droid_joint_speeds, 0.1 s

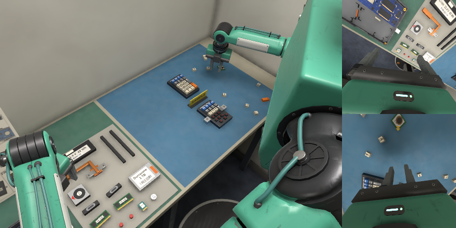R joints -18 44 12 99 40 -86 85, 370 -573 88, 0 -8 -100, -100 -7 0, 30. L joints 46 50 -52 103 64 -97 42, 560 309 257, 0 0 -100, 0 -100 0, 110. Torso joints 870. Base. Camera 214 486 943, 21 -62 -76, -92 -39 6

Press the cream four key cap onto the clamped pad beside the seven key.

[0.44, 0.25, -0.21, -0.81, 0.24, 0.35, -1.03, 0.73, 0.00, 0.01, 0.00, 0.01, 0.00, 0.00, 0.00, 0.00, 0.000, 0.000, 0.000, 0.00]
